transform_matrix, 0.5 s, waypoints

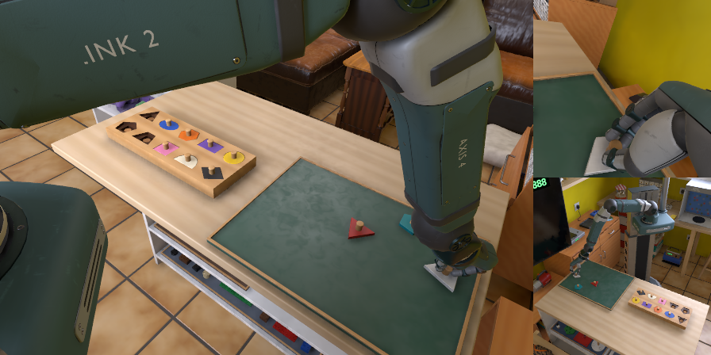R 165 -647 37, 29 -8 -96, -25 -97 0, 9, tips 15 33 125, 24 56 126, 6 58 125. Base. Camera -133 -208 559, 74 -18 -64, -20 -98 5
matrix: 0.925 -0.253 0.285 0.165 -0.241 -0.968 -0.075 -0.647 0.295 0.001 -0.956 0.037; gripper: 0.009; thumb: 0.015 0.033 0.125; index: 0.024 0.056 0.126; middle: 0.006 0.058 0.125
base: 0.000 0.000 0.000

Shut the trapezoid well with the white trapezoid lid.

matrix: 0.781 -0.445 0.437 0.164 -0.390 -0.895 -0.215 -0.645 0.487 -0.003 -0.873 0.036; gripper: 0.000; thumb: 0.015 0.036 0.124; index: 0.024 0.054 0.126; middle: 0.006 0.057 0.126
